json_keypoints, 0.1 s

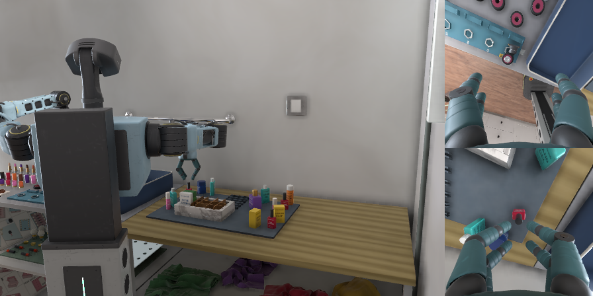R 589 -234 103, 0 0 -100, 5 100 0, 24, tips 19 -20 131, 19 20 131, -19 20 131, -19 -20 131. L 509 286 254, 0 0 -100, 0 -100 0, 112, tips 19 66 131, 19 -66 131, -19 -66 131, -19 66 131. Base. Camera -1180 -402 599, 98 1 -20, 0 -100 -2
{"right": {"points": [589.5, -233.6, 223.1, 587.8, -256.0, 103.2, 590.0, -212.2, 103.0], "thumb": [18.9, -19.7, 130.9], "index": [18.6, 20.3, 131.1], "middle": [-18.6, 19.9, 131.0], "ring": [-18.6, -19.5, 130.6]}, "left": {"points": [508.8, 286.1, 373.7, 508.5, 220.2, 253.8, 508.5, 351.9, 253.7], "thumb": [18.6, 66.1, 131.0], "index": [18.6, -66.1, 131.0], "middle": [-18.6, -66.1, 131.0], "ring": [-18.6, 66.1, 131.0]}, "base": [0.0, 0.0, 0.000]}

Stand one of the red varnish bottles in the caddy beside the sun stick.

{"right": {"points": [589.7, -233.7, 216.9, 588.1, -256.0, 97.0, 590.3, -212.4, 96.9], "thumb": [18.8, -19.9, 131.0], "index": [18.6, 20.1, 130.8], "middle": [-18.6, 20.1, 130.6], "ring": [-18.6, -19.9, 130.7]}, "left": {"points": [508.8, 286.0, 373.7, 508.7, 220.1, 253.7, 508.7, 351.8, 253.7]}, "base": [0.0, -0.1, 0.000]}
